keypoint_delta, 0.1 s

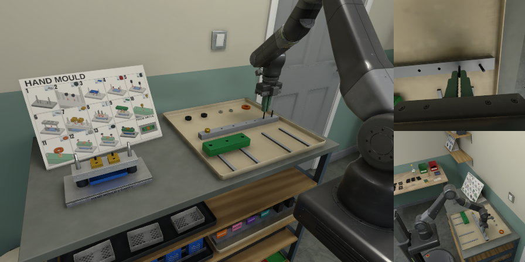R 321 420 994, 1 100 0, 89 0 46, 4. Base. Camera 499, 1 48 88, 100 -3 0

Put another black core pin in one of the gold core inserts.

R494458495504500502496500498 B500500500
